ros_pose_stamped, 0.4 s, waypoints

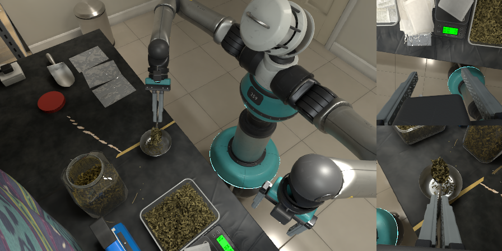R 396 -138 86, 42 52 -75, 79 -61 2, 6. L 364 333 226, 0 0 -100, 25 -97 0, 80. Camera 606 348 822, -32 -45 -83, -82 57 0
right_pose: {position: {x: 0.3959, y: -0.1381, z: 0.0862}, orientation: {x: -0.838, y: -0.414, z: -0.322, w: 0.149}}
right_gripper: {position: 0.0062}
left_pose: {position: {x: 0.3638, y: 0.3326, z: 0.2257}, orientation: {x: 0.992, y: 0.124, z: 0.002, w: 0.001}}
left_gripper: {position: 0.0800}

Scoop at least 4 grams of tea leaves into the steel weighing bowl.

right_pose: {position: {x: 0.3952, y: -0.1429, z: 0.0833}, orientation: {x: -0.835, y: -0.411, z: -0.330, w: 0.158}}
right_gripper: {position: 0.0002}
left_pose: {position: {x: 0.3639, y: 0.3329, z: 0.2255}, orientation: {x: 0.992, y: 0.124, z: 0.002, w: 0.001}}
